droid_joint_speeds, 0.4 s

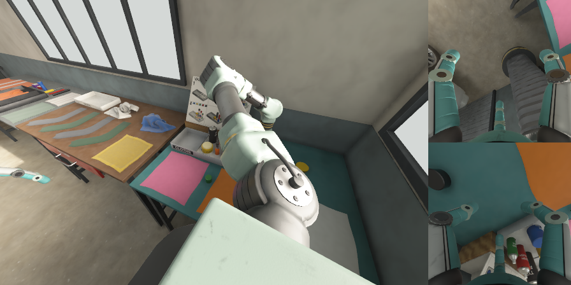R joints 109 42 109 103 63 66 -7, 130 -656 131, 0 0 -100, 86 50 0, 84, tips 0 -50 146, 43 25 146, -43 25 146. L joints 106 14 -92 75 -115 118 -68, 550 46 348, 0 0 -100, 0 -100 0, 142, tips 0 82 147, 71 -41 147, -71 -41 147. Torso joints 442. Base. Head -60 42. Camera 68 -75 664, 37 -64 -67, -87 -50 0

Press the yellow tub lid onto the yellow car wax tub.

[0.06, 0.52, -0.11, -0.38, -0.14, 0.01, -0.49, 0.41, 0.000, 0.000, 0.000, 0.000, 0.000, 0.000, 0.000, 0.000, 0.000, 0.00, 0.00, 0.00, 0.00, 0.00, 0.00, 0.00, 0.00, 0.000, 0.000, 0.000, 0.000, 0.000, 0.000, 0.000, 0.000, 0.000, 0.000, 0.000, 0.000, 0.000, 0.00, 0.00]
